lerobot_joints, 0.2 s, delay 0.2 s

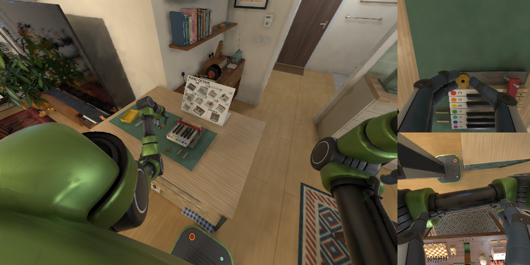R joints -3 76 130 -2 114 1, 270 -206 1447, 0 0 -100, 100 0 0, 126, tips 0 -75 146, 12 74 147, -12 74 147. L joints 44 31 85 29 -87 138, 554 595 995, 1 0 -100, 100 -9 1, 17, tips 0 18 145, 12 -16 146, -12 -17 146. Torso joints 659. Base. Head 30 48. Camera 103 41 1663, 58 33 -75, 50 -87 0
{"right_j1.pos": -3.0, "right_j2.pos": 75.9, "right_j3.pos": 130.1, "right_j4.pos": -2.1, "right_j5.pos": 114.0, "right_j6.pos": 1.5, "right_grip.pos": 100, "right_thumb_x.pos": 0.0, "right_thumb_y.pos": -74.8, "right_thumb_z.pos": 145.6, "right_index_x.pos": 11.5, "right_index_y.pos": 73.6, "right_index_z.pos": 146.7, "right_middle_x.pos": -11.5, "right_middle_y.pos": 73.6, "right_middle_z.pos": 146.7, "left_j1.pos": 43.5, "left_j2.pos": 31.3, "left_j3.pos": 85.4, "left_j4.pos": 29.0, "left_j5.pos": -87.4, "left_j6.pos": 137.8, "left_grip.pos": 13, "left_thumb_x.pos": 0.0, "left_thumb_y.pos": 17.9, "left_thumb_z.pos": 144.7, "left_index_x.pos": 11.5, "left_index_y.pos": -15.7, "left_index_z.pos": 146.0, "left_middle_x.pos": -11.5, "left_middle_y.pos": -16.7, "left_middle_z.pos": 146.4, "t1.pos": 659.0, "forward.pos": 0.0, "left.pos": 0.0, "turn_left.pos": 0.0, "pan.pos": 29.9, "tilt.pos": 48.0}

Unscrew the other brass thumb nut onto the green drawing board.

{"right_j1.pos": -3.0, "right_j2.pos": 75.9, "right_j3.pos": 130.1, "right_j4.pos": -2.1, "right_j5.pos": 114.1, "right_j6.pos": 1.4, "right_grip.pos": 100, "right_thumb_x.pos": 0.0, "right_thumb_y.pos": -74.8, "right_thumb_z.pos": 145.6, "right_index_x.pos": 11.5, "right_index_y.pos": 73.6, "right_index_z.pos": 146.8, "right_middle_x.pos": -11.5, "right_middle_y.pos": 73.6, "right_middle_z.pos": 146.8, "left_j1.pos": 53.7, "left_j2.pos": 24.1, "left_j3.pos": 94.0, "left_j4.pos": 35.1, "left_j5.pos": -95.3, "left_j6.pos": 128.2, "left_grip.pos": 2, "left_thumb_x.pos": 0.0, "left_thumb_y.pos": 7.0, "left_thumb_z.pos": 140.7, "left_index_x.pos": 11.5, "left_index_y.pos": -6.9, "left_index_z.pos": 143.1, "left_middle_x.pos": -11.5, "left_middle_y.pos": -5.8, "left_middle_z.pos": 142.5, "t1.pos": 659.0, "forward.pos": -0.1, "left.pos": 0.0, "turn_left.pos": 0.0, "pan.pos": 29.9, "tilt.pos": 48.0}
